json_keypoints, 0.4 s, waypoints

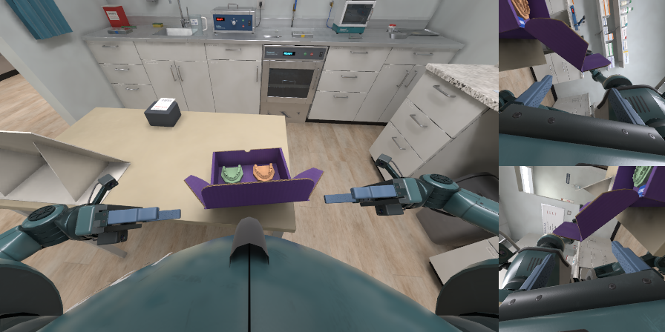R 301 -201 977, -7 100 0, 42 3 -91, 101. L 260 170 976, 10 -99 0, -43 -5 90, 101. Base. Head 0 49. Camera 108 0 1296, 66 0 -75, 0 -100 0
{"right": {"points": [308.9, -321.2, 976.4, 275.2, -203.3, 1031.6, 326.0, -199.6, 921.5]}, "left": {"points": [247.8, 289.8, 976.0, 234.7, 167.6, 1030.5, 286.1, 173.2, 921.2]}, "base": [0.0, 0.0, 0.000], "head": [0.000, 0.849]}

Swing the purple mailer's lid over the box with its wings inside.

{"right": {"points": [305.9, -280.2, 980.2, 272.7, -162.4, 1035.7, 322.5, -158.7, 925.2]}, "left": {"points": [254.7, 248.7, 979.2, 241.9, 126.6, 1033.7, 292.5, 132.1, 924.1]}, "base": [0.0, 0.1, 0.000], "head": [0.002, 0.848]}
